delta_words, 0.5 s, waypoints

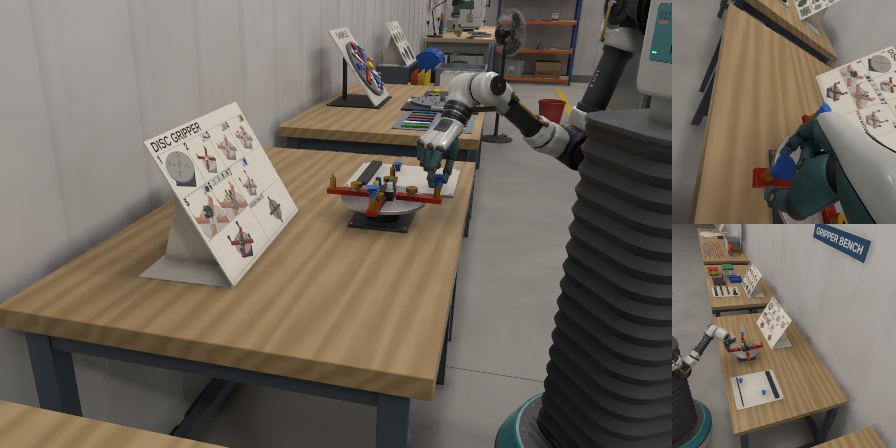R 236 395 1295, -6 100 -4, -67 -7 -74, 23, tips 15 20 124, 15 73 125, 7 44 70, -10 40 61, -22 40 55. Base. Camera 1327, 0 36 93, 100 -1 0

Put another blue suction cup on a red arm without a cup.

R right 8 up 44 away 65 tipaway 3 cw 12 tipright 6 open 1t500499500i500500500m500500504r500500503l500500505 B500500500
